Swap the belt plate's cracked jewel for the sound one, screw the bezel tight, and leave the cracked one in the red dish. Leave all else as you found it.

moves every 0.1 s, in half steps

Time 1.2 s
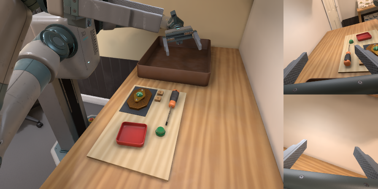C536 R511517332597521488489490401128e422566289 L545570430501517402402518502128e515570576

R498498502 L498498502
B497498500
B490492500
B481483500
B471475500
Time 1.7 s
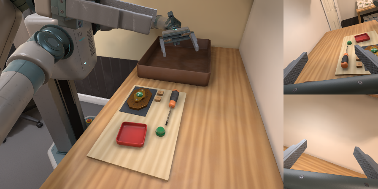C536 R505517329597521487489490401128e418566286 L539571426501517401402518502128e511569573

B463469500
B457464500
B454460500
B452459500
B452460500
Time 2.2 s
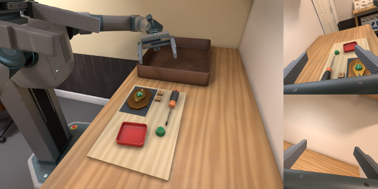C536 R478517310597521488489490401128e393566269 L512570407501518402402518502128e486569555

B455462500
B460466500
B466471500
B474477500
B483485500
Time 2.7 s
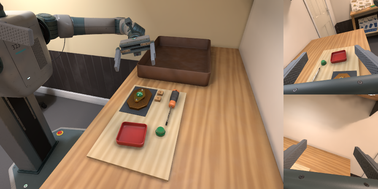C536 R458517295597521488489490401128e370565254 L492570393501518402402518502128e464570540

B492494500
hold
hold
hold
hold
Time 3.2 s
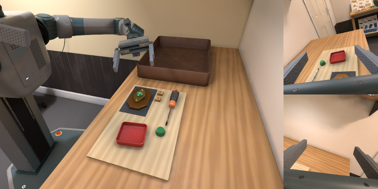C536 R457517295597521488489490401128e368565252 L491570393501518402402518502128e462570539

hold
hold
hold
R511508517498494504500 L507488513504502500495
R523522532495488508492 L518478526508506503483
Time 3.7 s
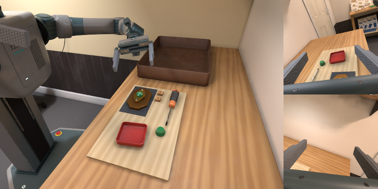C536 R458518296597522489491490401128e368565252 L492570394500519402402518503114e462569539

R541540556493480513500 L534460543516510505500
R556552573491474515494 L545450558520514506487
R559554580490472517500 L549444563522516506500
R555554575492472517500 L545446562522516506500
R552552571492472517494e410328516 L543446560520514506488
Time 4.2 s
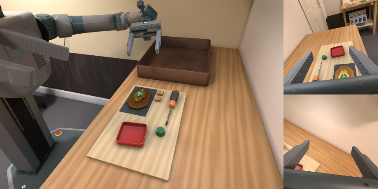C536 R470529310594533504510483402108e359550252 L501560405489532406402512515086e463562537

R552554571492472517500e431308532 L543446560522514506500
R555556577492470517494e472302548 L549444563522514506489
R561560582492468519500e511302561 L550444565524514506500
R564562588490466519500e553328563 L550444565523514508500
R566566592490464521494e589356562 L545446560522514506495
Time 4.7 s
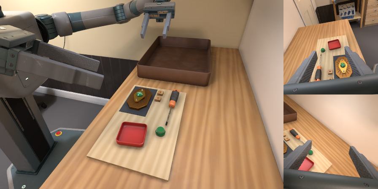C536 R482541326586546520532480407096e353510261 L512549418478545414404504527070e468550531

R570570597490462521500e617380563 L536456549518512506500
R572572597490462521494 L523468536512508503500
R571572599490462521500 L512482521
R571572599490462521495
R571572599490462523500
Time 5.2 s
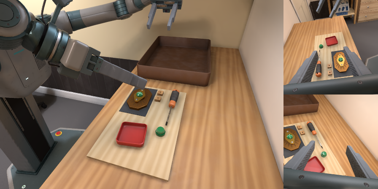C536 R497557345570562536558481421086e379489275 L516544424473550418405500531070e470542525

R572572597490462523494
R570572597490462523500
R570572595490462521494
R568570594490460521500
R568570594490462521494
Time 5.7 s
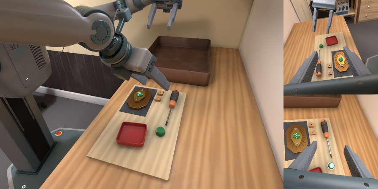C536 R513572364547576546580487441067e412497282 L516544424473551418405500531070e470542525

R568570594490462523500
R564568590490464521495
R555560581492468519500e626582574
R544548566495474514500e604604552
R526530541497484508500e570592526
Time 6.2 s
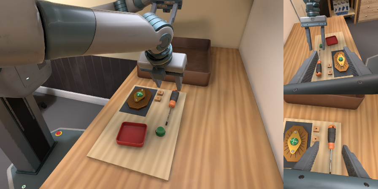C536 R525585381523584549592497462063e439512297 L516544424473550418405500531070e470542525

R513516517
R504504504500498500500
R498498502
hold
hold
hold
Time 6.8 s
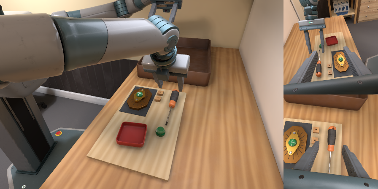C536 R526586382522584549593497464063e443519298 L516544424473550418405500531070e470542525

hold
R496496500 L496498498
hold
hold
hold
R498506500500498500497
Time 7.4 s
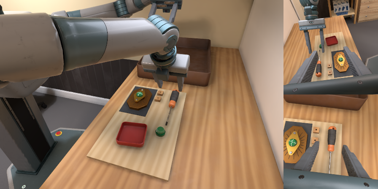C536 R526586382522584549593497464062e443518298 L516544423473550418405500531070e470542525

hold
hold
R498500500500500500500
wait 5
R498498498
R497494492
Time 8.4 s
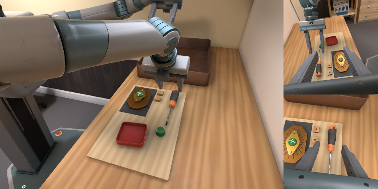C536 R526587382521584550593497464060e443519298 L516544423473550418405500531070e470542525

R497492486498502500500
R498488480496504498500
R496484474496504498500
R497480468494504497500
R496476459494506497500
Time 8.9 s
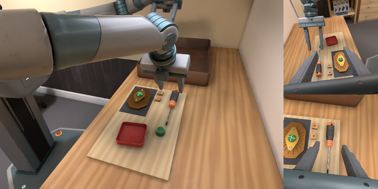C536 R526584376523585547592495462060e441517296 L516544423473550418405500531070e470542525

R494474453492506497500e479474490
R493470447492508497500e477470490
R491466441492508497500e471468487
R490464435492510497500e467468485
R488460429490510497500e463466483
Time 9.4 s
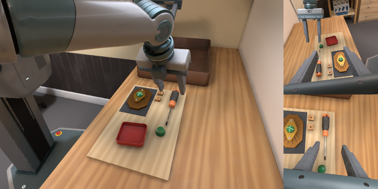C536 R525578365528587541590491457060e435510292 L516544423473550418405500531070e470542525

R487458425490512497500e460466480
R483454418490512495500e454466478
R478452414490514495500e448466475
R474450409490514495500e444466475
R470448407490516497500e442466477
